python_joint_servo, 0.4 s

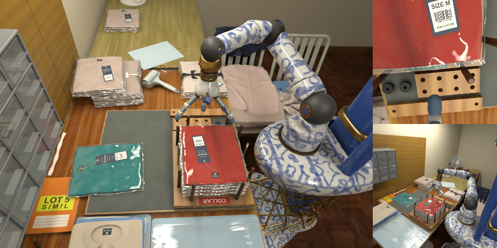R joints 79 71 104 114 120 -87 -102, 435 -84 193, 3 17 -98, 78 -62 -9, 142, tips 0 -111 126, 96 56 128, -31 18 146. Torso joints 500. Base. Camera 609 549 856, -12 -66 -74, -99 11 5
arm.servo_j([1.372, 1.236, 1.824, 1.990, 2.096, -1.524, -1.781])
arm.gripper.move(0.142)
arm.move_thumb(0.000, -0.111, 0.126)
arm.move_index(0.096, 0.056, 0.128)
arm.move_middle(-0.031, 0.018, 0.146)
torso.move(0.500)
base.move(0.000, 0.000, 0.000)

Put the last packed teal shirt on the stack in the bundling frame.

arm.servo_j([1.151, 1.228, 1.733, 1.787, 2.065, -1.347, -1.434])
arm.move_thumb(0.000, -0.112, 0.126)
arm.move_index(0.097, 0.056, 0.127)
